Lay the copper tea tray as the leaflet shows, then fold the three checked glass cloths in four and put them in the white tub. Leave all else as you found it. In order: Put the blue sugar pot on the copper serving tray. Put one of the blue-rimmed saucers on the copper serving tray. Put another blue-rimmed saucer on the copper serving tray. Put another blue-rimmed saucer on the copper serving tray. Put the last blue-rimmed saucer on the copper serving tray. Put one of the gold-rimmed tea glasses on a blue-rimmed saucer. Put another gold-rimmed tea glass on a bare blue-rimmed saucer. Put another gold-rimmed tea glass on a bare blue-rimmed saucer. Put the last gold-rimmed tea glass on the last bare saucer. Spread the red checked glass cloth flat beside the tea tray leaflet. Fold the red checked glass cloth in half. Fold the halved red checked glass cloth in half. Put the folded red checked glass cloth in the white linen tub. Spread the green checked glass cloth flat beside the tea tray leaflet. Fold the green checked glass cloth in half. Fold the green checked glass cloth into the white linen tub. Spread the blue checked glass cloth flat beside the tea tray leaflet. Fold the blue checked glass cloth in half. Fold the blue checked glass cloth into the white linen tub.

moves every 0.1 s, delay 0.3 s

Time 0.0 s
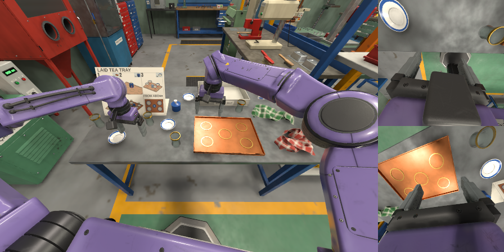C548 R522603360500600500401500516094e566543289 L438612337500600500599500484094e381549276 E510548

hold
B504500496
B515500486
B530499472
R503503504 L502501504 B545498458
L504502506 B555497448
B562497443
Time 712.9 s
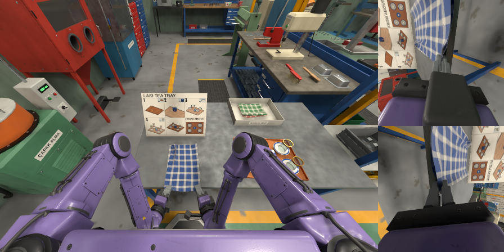C550 R511684296475554580486416553011e551596305 L473685296520555581487584447003e435597305 E500550

R500491502 L500491501495500501500
R500494501497500501500 L500494501
hold
R500498500499500500500
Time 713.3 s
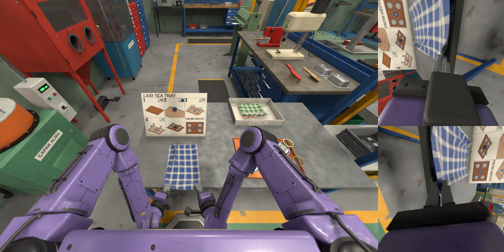C550 R511681297474559576487420558011e557592307 L473681296519560578485580442003e436589306 E500550

hold
hold
hold
R501498502498500500500 L501497502498500501500
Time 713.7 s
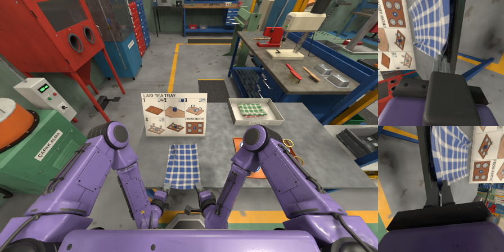C550 R511680297474561575487421560011e559590307 L473680297519562576485579440003e436586307 E500550

R502494505496500501500 L502493505496499502500
R504487510491500502500 L504486510491499503500
R507480514487499502500 L506480514487499504500
R509473519483499503500 L508473519483498505500
R511467522480499504500 L510468521480498506500
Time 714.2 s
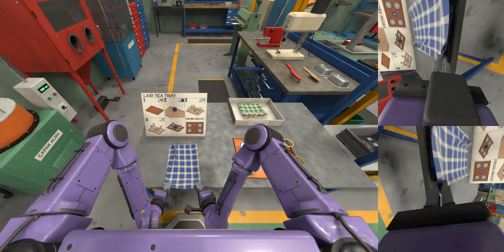C550 R511679297474562574487422561011e561589307 L474679297519563576485578439003e437584307 E500550

R511463523479499505500 L511463522479498506500
R510459522479499504500 L511459521479499506500
R509456521481499504500 L511456520480499504500
R508454520483499503500 L510454519482499503500
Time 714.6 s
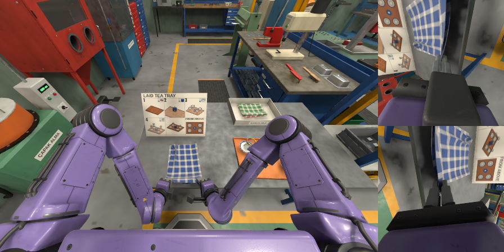C550 R513673302472571564488431572003e577578307 L475673302514574566483567428003e437565307 E500550

R508452519485499502500 L509453519485498501500
R507451518487499501500 L508452519487498500500
R507451518488499500500e516450466 L508451519488498500500e499448453
R507451518488499500500 L508451519488498500500e498456455
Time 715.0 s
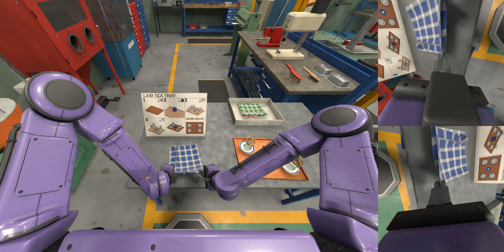C550 R516661309469582548490446584003e595561298 L478660309509586550481550416003e434540298 E500550

R507451519488499500500 L508450519489498499500e487469464
R506450519489500500500 L508450519489498499500e472484476
R505449519490500500500 L507450518489498498500
R502449518491500499500 L504451517490499498500
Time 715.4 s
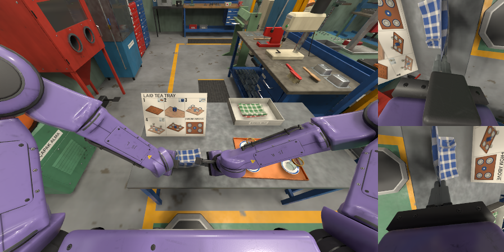C550 R518646315468587537489458590003e601546289 L480646314507592538482539410003e434524284 E500550

R500449516491499499500 L502450516491500497500
R499449515492499498500 L500450515492500496500
R498449514493499498500 L499449514493500496500
R498448513494499498500 L498449514494500495500
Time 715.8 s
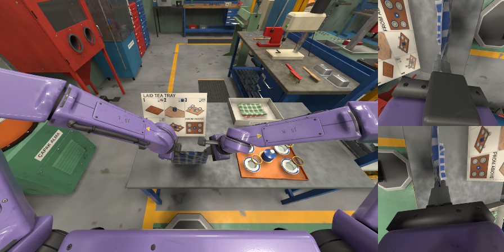C550 R520631320468591528488467594003e603536280 L483631320508596529485529406003e424520278 E500550

R497448513494500497500 L497448514495500495500e473506491
R497448513495500497500 L497448514495500495500e477506493
R497449513495500497500 L497448514495499495500e482505494
R497449514495499497500 L497449514495499495500
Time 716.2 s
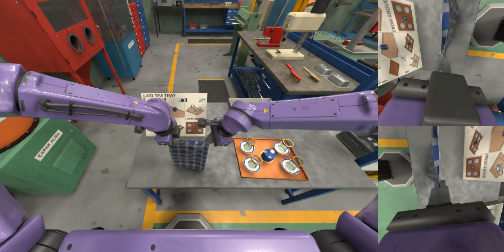C550 R520616325470593521487474596003e605534276 L483616325512597522486523404003e413521275 E500550

R497452513495499497500 L498453513495499496500
R498457511495500498500 L498458512496500496500
R498467509 L499467509496500497500
R499476506497500499500 L499476507
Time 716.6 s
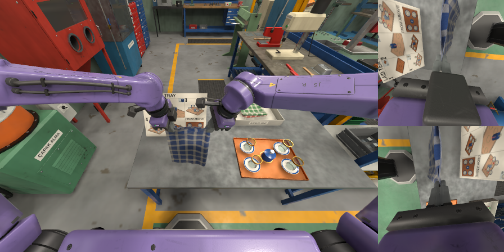C550 R519601329473595516486480597003e602531275 L482601329517597517487519403003e407523273 E500550

R499485504 L499485504
hold
L500497501
hold
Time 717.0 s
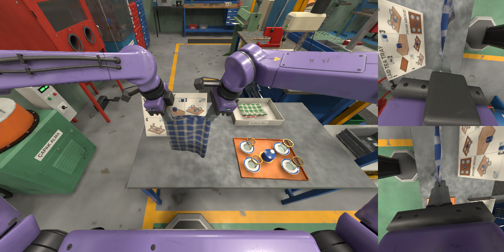C550 R518589332475596512486484598003e599528275 L481589332521597513488516402003e406523272 E500550

hold
hold
hold
hold
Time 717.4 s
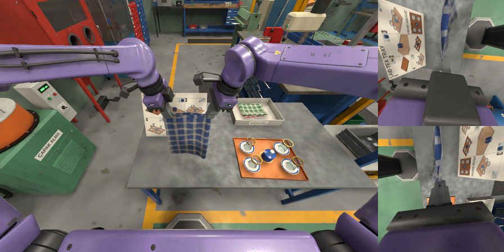C550 R518587333475596511485485598003e598528275 L481587333521597512488515402003e406523272 E500550

hold
hold
hold
hold
